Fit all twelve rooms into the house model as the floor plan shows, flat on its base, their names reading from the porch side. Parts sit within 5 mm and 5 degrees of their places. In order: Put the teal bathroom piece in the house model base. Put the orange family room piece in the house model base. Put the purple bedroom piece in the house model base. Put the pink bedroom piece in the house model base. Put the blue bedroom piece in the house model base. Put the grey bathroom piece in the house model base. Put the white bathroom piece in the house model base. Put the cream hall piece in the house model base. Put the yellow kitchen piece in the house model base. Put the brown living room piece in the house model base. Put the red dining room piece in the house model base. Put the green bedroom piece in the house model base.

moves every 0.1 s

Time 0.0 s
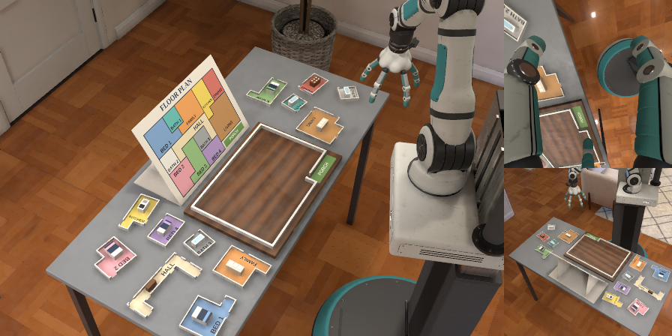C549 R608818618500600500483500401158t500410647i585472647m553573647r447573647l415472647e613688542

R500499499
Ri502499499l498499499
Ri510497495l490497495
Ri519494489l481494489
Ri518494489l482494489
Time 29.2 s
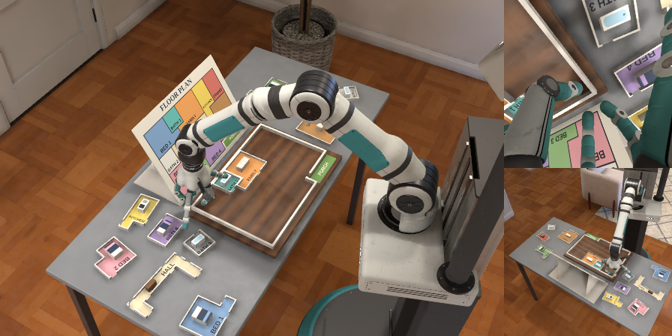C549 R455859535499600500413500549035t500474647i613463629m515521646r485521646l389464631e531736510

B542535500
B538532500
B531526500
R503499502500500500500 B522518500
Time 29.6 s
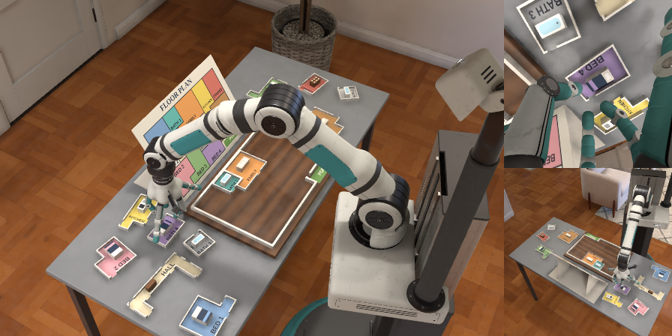C549 R434859522500600500413500549035t500474647i613463629m515521646r485521646l389464631e513735499

B512510500
hold
hold
hold
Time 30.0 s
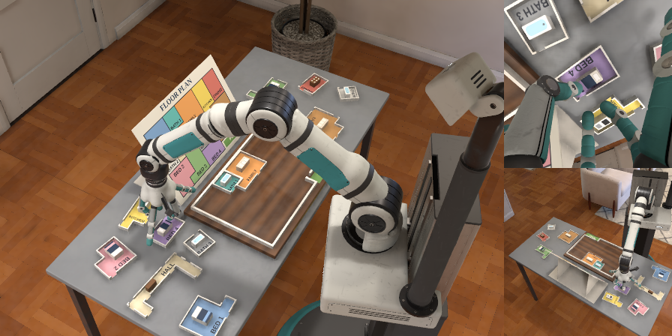C549 R431859521500600500413500549035t500474647i613463629m515521646r485521646l389464631e510735497

R499500499
hold
hold
hold
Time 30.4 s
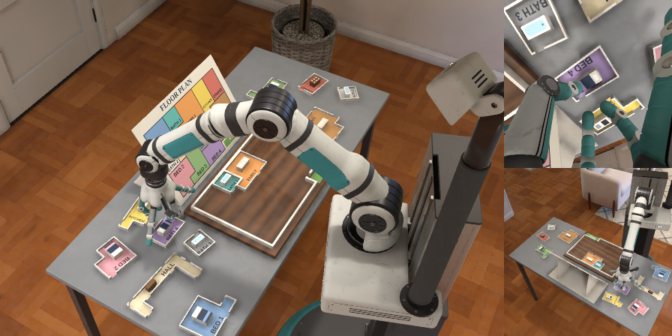C549 R431859521500600500413500549035t500474647i613463629m515521646r485521646l389464631e510736497

R501504500
R501511499500501500500
R500517498
R500520499
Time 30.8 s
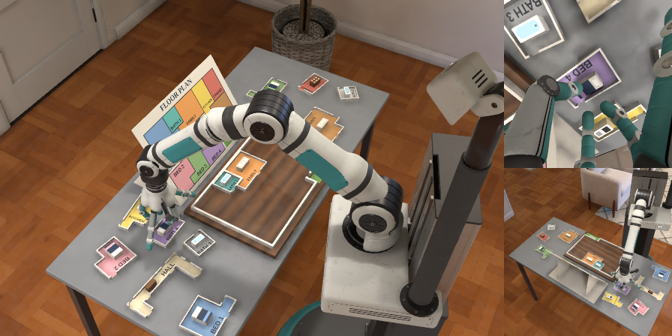C549 R430865520500600500413500550035t500474647i613463629m515521646r485521646l389464631e508738497

R501519499
R501517500
R501513500
R501509500
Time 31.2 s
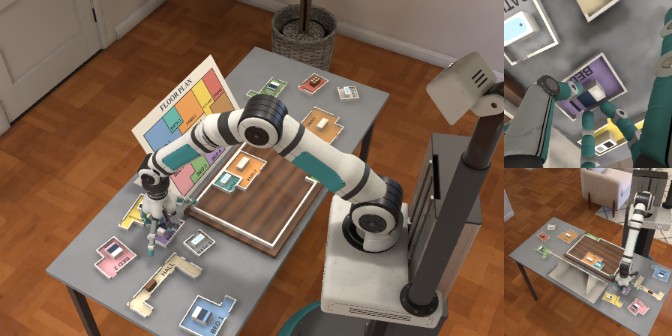C549 R430872520500600500413500550035t500474647i613463629m515521646r485521646l389464631e505742498

R501505500
R501503500
hold
Rl501500501
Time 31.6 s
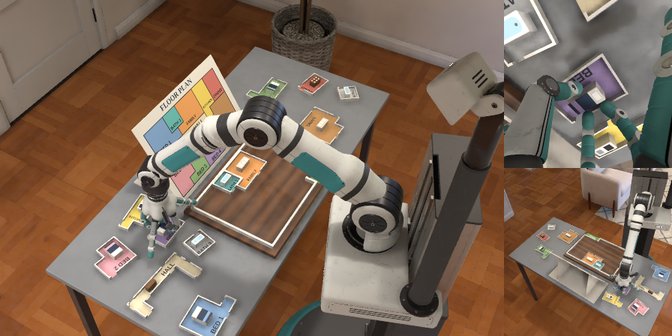C549 R430873520500600501413500550035t500474647i613463629m515521646r485521646l387463629e504743498

hold
Rl501500501
Rt500502500m499499500l500500499
Rt500505500m497497500r502497500
Rt500505500
Rt500505500m497496500
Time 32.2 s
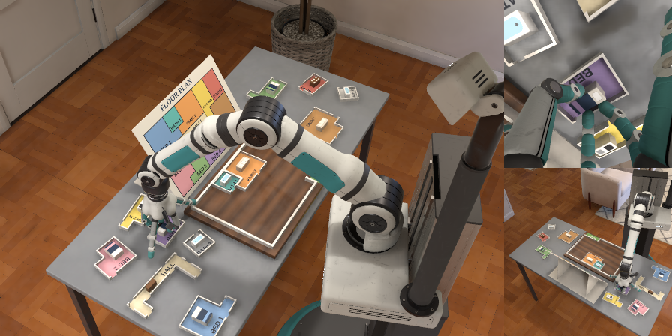C549 R430873520501600501413500550028t500479647i613463629m513518646r487518646l388464630e504743498

Rt500505500m497496500r502497500
Rt500501500m497496500r502497500
Rm500500499r502496500
Rt500505498i499500501m499497498r501498499l499500499
Rt500509495i496502504m497495496r502496497l502500502
Rt500512494i494502505m495492496r504494496l505502505
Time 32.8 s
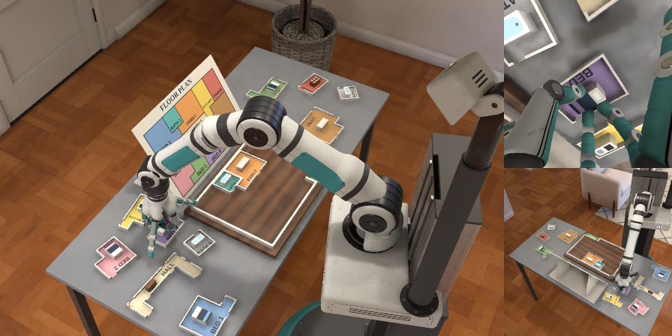C549 R430873520501600501413500550024t500481647i612463630m512517646r488517647l388464630e504743498

Ri494502505l508502507
R501496501i494502505m496492496
R501491501i494502505
R502484501i494502505m497492496l508503507
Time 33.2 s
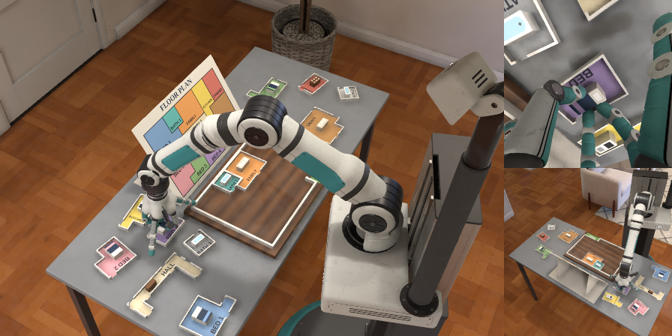C549 R430871520500600501413500550023t500481646i605466636m511517646r488517646l393465635e505742497

R506478502i494502504r503493496l507502505
R515473505i494502504
R527473509i493502504l503501502
R540477515i493502504l504501502
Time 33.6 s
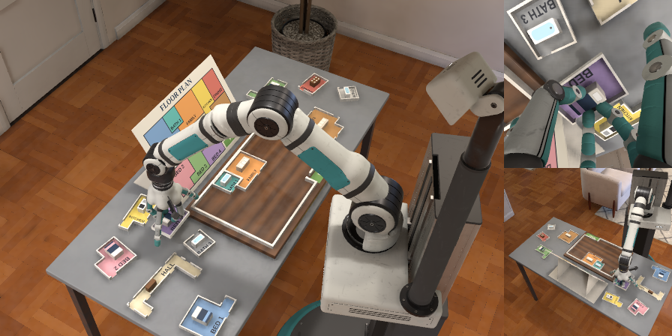C549 R437861522499600500413499550023t500481646i598468641m511517646r489517646l400467640e512733497

R550483519500501500500
R556490520i495502503l504502502
R558495520i496501502l504502502
R558497521m498492497l505502503
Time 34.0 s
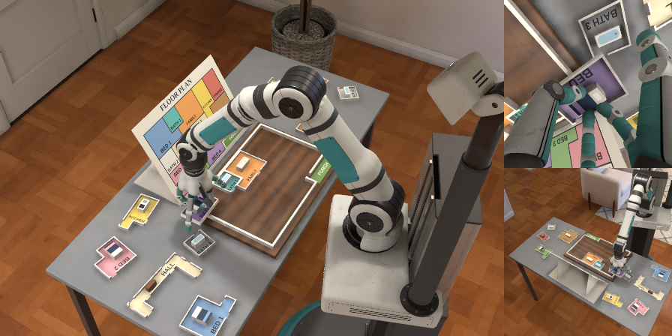C549 R460856530499600500414499551023t500481646i591470644m511517646r489517646l405469642e526722499

R558499521
R559500521i498501500r502493497l504501502
R558499520
R558499520
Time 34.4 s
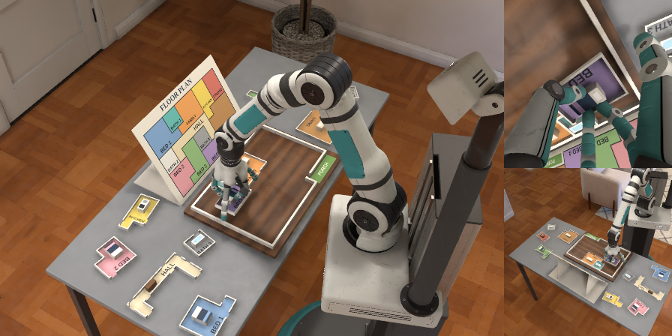C549 R485856539499600500414499551023t500481646i588471645m511516646r489517646l410471645e539715502

R558499521
R558500521500501499500
R558500521
R557501520
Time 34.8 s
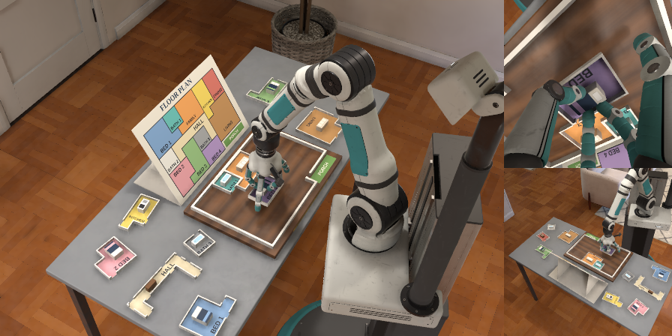C549 R510857548499600500414499551023t500481646i588471645m511516646r489517646l410471645e551711504

R553503519
R543507516
R532511512
R519512507
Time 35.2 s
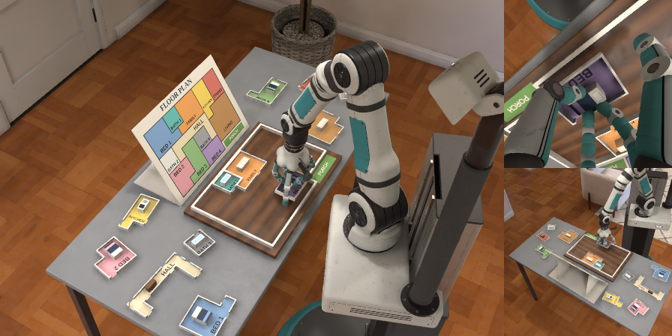C549 R528859554499600500414499551023t500481646i588471645m511516646r489517646l410471645e557711508

R508510503
R502505501
hold
hold
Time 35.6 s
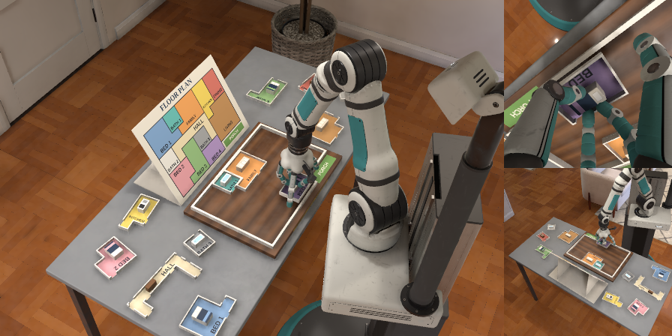C549 R532863555500600500414500551023t500481646i588471645m511516646r489517646l410471645e557712510

hold
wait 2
R500500499
hold
hold
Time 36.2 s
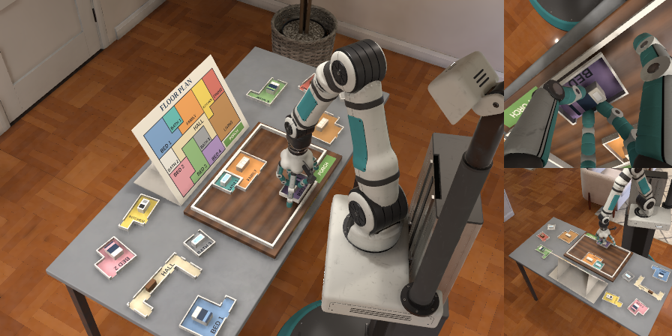C549 R531863555500600500414500551023t500481646i588471645m511516646r489517646l410471645e556712510

R500499500
Rm498491496r501492497l501500500
R500500500
R501501501499501501500
R501502501498501501500
R501502501
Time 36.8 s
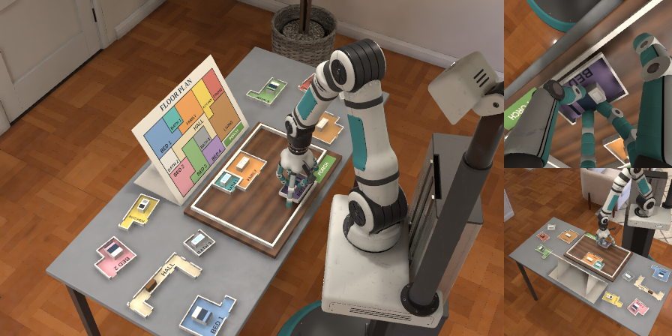C549 R531864556499600498415500552023t500481647i588471645m511516646r488516646l411471645e556713511

R501503500
R501504499
R501504499
R501504500
